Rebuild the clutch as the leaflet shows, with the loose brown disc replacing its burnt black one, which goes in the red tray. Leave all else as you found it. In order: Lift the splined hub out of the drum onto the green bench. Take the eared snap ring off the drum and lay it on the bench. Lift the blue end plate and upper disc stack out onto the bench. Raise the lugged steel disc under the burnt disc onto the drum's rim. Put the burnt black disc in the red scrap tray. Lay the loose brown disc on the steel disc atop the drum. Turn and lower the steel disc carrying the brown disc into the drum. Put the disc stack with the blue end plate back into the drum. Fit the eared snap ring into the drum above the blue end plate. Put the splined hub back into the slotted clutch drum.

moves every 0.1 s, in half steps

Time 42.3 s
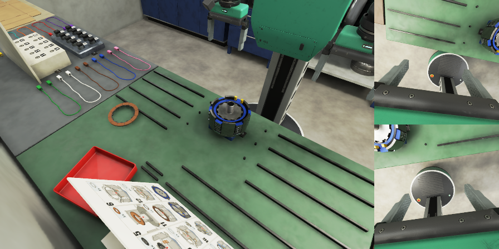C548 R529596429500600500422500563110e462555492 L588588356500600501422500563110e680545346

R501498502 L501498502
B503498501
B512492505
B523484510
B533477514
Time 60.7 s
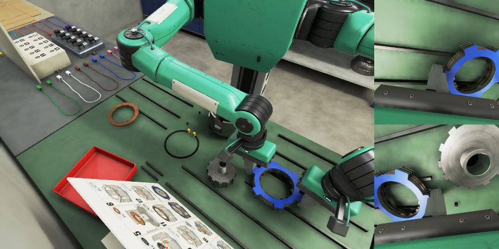C548 R539642329514598488426518564000e460579395 L568644307485598512425481564000e660575337

R499500507 L501498502
R495500512 L507498496
R490498515 L510494494
R492482509 L507480496
R496462505 L501462502
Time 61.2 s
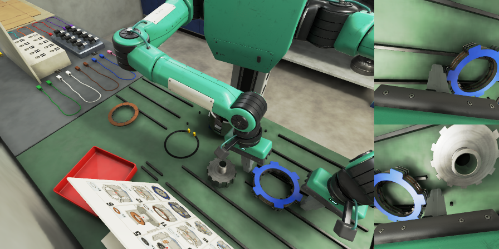C548 R538641331515598487426520564000e457579397 L569642305484598514426479564000e661575338

R496432514 L494436513
R493410527500502500500 L485418527500502500500
R486410556498510501500 L475428544499510498500e484474493
R480426585500520500500 L463448560499520498500e474476487
R471452611500528500500 L445462582500526500500e467484482
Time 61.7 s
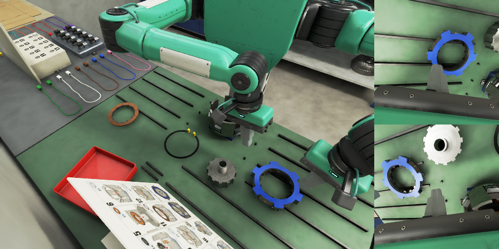C548 R535621343514598485431521569000e449566402 L564625314485598514431480570000e659569337

R468474626500532500500 L434472602500530500500e452482477
R468484633500532500500 L428474612500532500500e440482472
R468486633502532499500 L429474614502532499500e430478471
R469488628502530499500e454470552 L432478608502532499500
R471490618503528501500 L438480597500530500500
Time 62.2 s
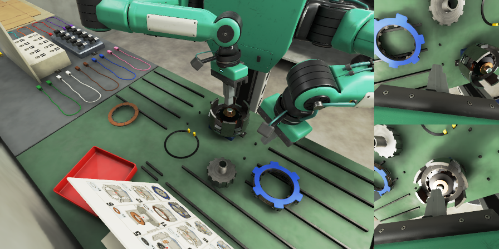C548 R526616378510598481455522587000e433557417 L545619343491598518455480587000e643564330

R476492592503524501500 L453484575501524502500
R484500564500520500500 L468494553501518502500
R493520543 L480516534
R496542530 L485538522500502500500
R498560517 L491558512
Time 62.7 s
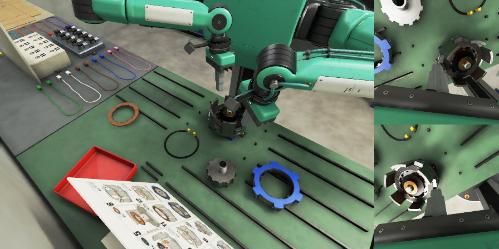C548 R522620394507598480467521592000e428557422 L536621357493598519467480592000e631563326

R499566507 L499566505e493526495
R499556503 L501556502
R501538502 L501538502
R502518499 L499518505
R503504494500502500500 L497504511
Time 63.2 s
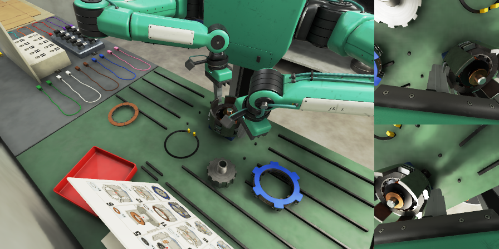C548 R522633395507598480467521592000e428565420 L536634358493598520467479592000e629569326

R503498494 L495498512
R503498494500500500500 L497498511
R503498494 L497498511
R503496494 L497496511
R502488492 L497488511
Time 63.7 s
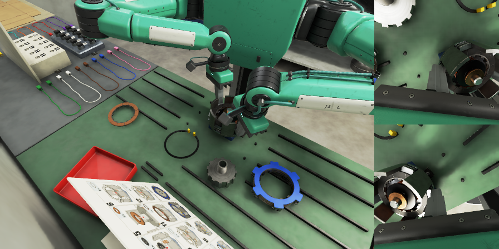C548 R523633393506598481468520592000e429565418 L535634360493598519467480592000e628569325

R503478494 L499478510
R502460496e499472507 L499462510
R501450495 L499450510
R501456495 L499456510
R501470495 L497470511
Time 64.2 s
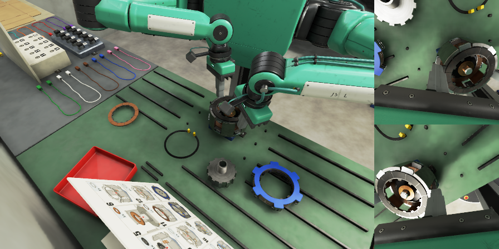C548 R523624393506598482467519593000e429559420 L535625360493598518467481593000e628564326

R501480495 L496482509
R501490493497498499500 L499490510503498501500
R496494489497486499500 L505494513504486502500
R489496485496472498500 L511496519504472502500e519494505
R487496485496466498500 L513498523503466501500
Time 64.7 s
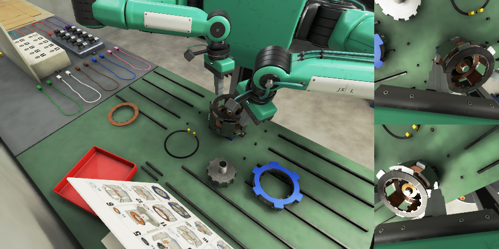C548 R521621392508598483458519589000e427559422 L537623360491598518458480589000e631563327

R486496483496466498500 L513498523503466501500
R487496482496466498500 L515498522504466502500
R489496481496466498500 L513498523504466502500
R492496482495464496500 L511498524504466502500
R490498483495468496500 L509498520502468503500
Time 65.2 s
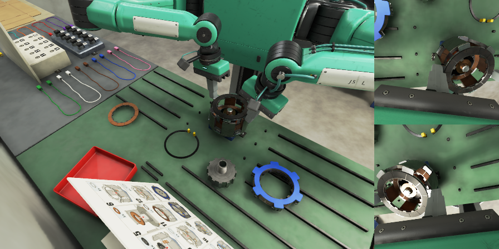C548 R516621388514598487432519571000e422563427 L542623364486598514432481571000e637562328

R496504489496480498500 L504504516502480503500
R504510495 L497510511504492502500
R507506496496498498500
R505500497 L495504507
hold
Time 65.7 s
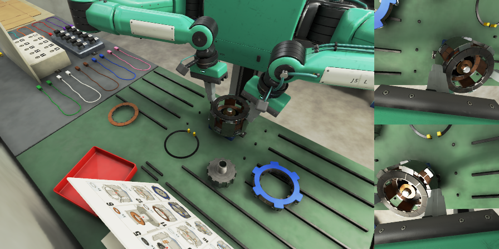C548 R515623387515598488426519564000e421565428 L543624365485598513426480564000e639563329

hold
R500500500 L499504503
R496500505 L503504498
R492500509e490500515 L509504495
R492496509e490498515 L513502490
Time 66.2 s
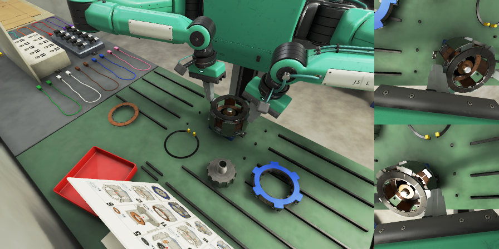C548 R514623388515598487426520564000e419565430 L544624364484598514426479564000e641564329

R497484506e494492510 L509486495
R503474501e501486502 L508474498
R509468495501502502500 L518466487
R516470488502506503500 L534464474
R528478480507512508500 L549474461e559500526
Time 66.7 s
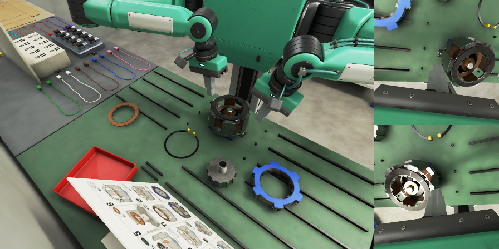C548 R515617387514598487427519565000e421560429 L549618360484598514426479564000e648562332

R536482470513520511540 L555486455
R549484461515526514540 L545494465
R555484455515526514540 L528496480
R542486465512520509519 L511496491
R526492481507514505500
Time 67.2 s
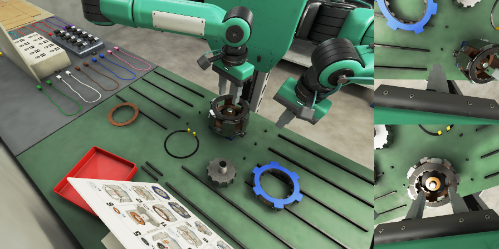C548 R528613377501600499441502581047e440553411 L559616351484598514426479564000e660564338

R510496494502506503500
hold
hold
hold
R497508502
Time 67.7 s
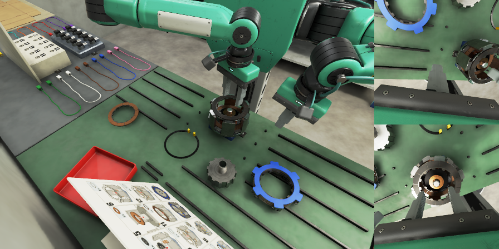C548 R529612375500600500443500582047e443552409 L558616352484598514426479564000e660564338

R497518502
R498528504e499510498
R498536504
R498532504
R498522504
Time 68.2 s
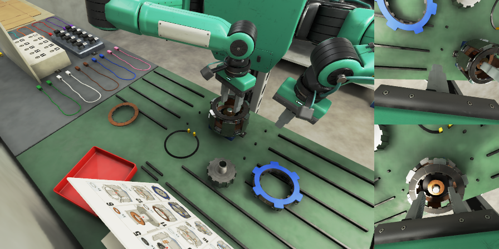C548 R529620375500600500443500582047e442555409 L558616351484598514426479564000e660565338

R499510503
R499502503500500500514
hold
hold
hold
R499496503
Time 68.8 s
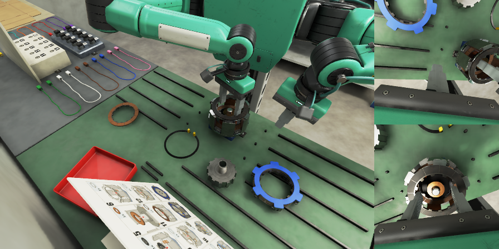C548 R528622375500600500443500582058e442556409 L558616351484598514426479564000e660565338

R499484503
R498472501
R486472496
R471476489
R448488477
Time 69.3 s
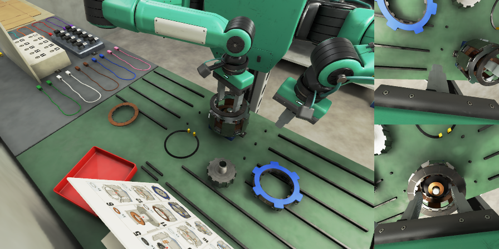C548 R525616374500600500443500582058e440554411 L558616352484598514426479564000e660565338

R425502465
R404510456
R393510450
R390510448e461516536
R390510448e466514533
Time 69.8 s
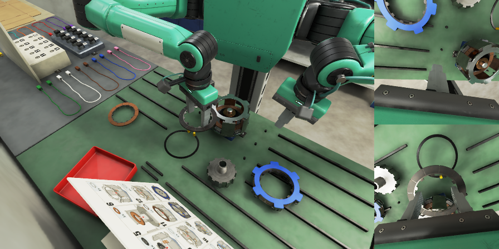C548 R499619361500600500443500582058e428559421 L558616351484598514426479564000e660564338

R392508449e474516527
R391508447e480516521
R390510448
R390512448
R390516448
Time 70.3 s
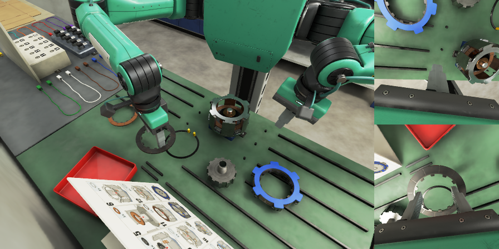C548 R468622345500600500443500582058e422564427 L558616351484598514426479564000e660565338

R392518449
R394522448
R397526448
R407526454
R421522462
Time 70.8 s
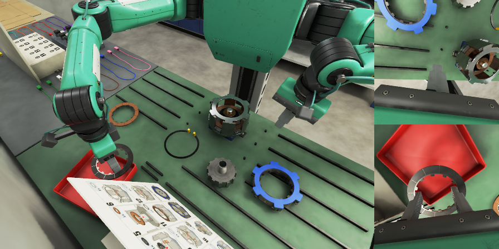C548 R439629331500600500443500582058e424570423 L558616351484598514426479564000e660565338

R446514473500500500500
R468506484
R489500493498500501500
hold
hold
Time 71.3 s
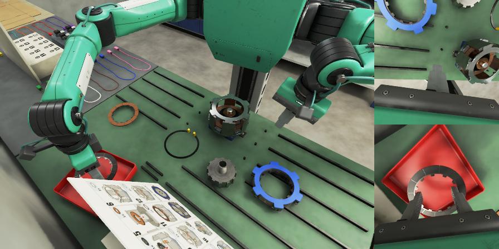C548 R430631326500600500443500582058e426573420 L558616352484598514426479564000e660564338

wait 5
R501498502
hold
hold
hold
R497508502
R496522500
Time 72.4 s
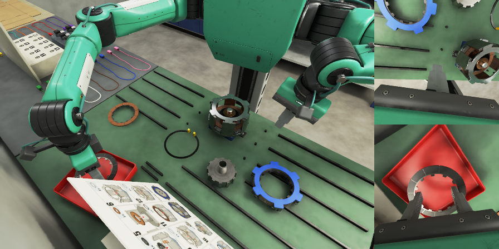C548 R430632326500600500443500582058e427573420 L558616352484598514426479564000e660565338

R496536500
R498544501
R501536502
R502522503
hold
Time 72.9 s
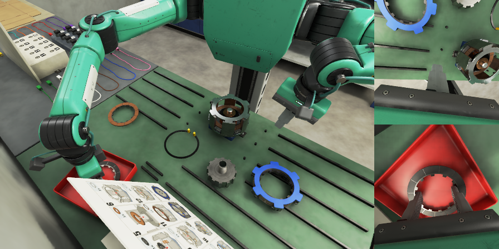C548 R430642326500600500443500582058e427578419 L558616351484598514426479564000e660565338

R499500503
hold
hold
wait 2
R499498503500500500490
hold
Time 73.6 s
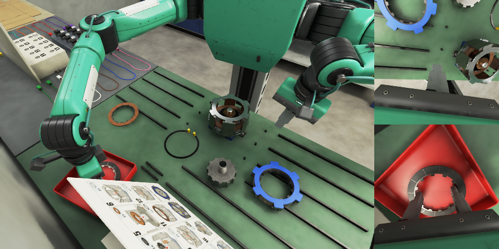C548 R430642326500600500443500582048e427578419 L558616352484598514426479564000e660565338

hold
hold
R502492503
R502480503
R500466509
R499454519
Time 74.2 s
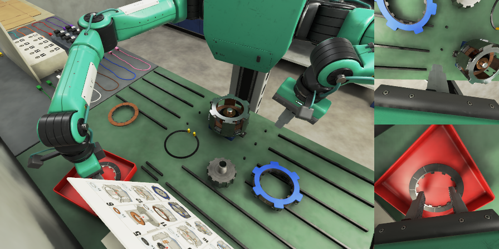C548 R430638326500600500443500582048e426576420 L558616351484598514426479564000e660565338

R500458541500502500500e475472533
R503474570500504500500
R503488595500504500500
R504494613500504500500
R505496622500504500500
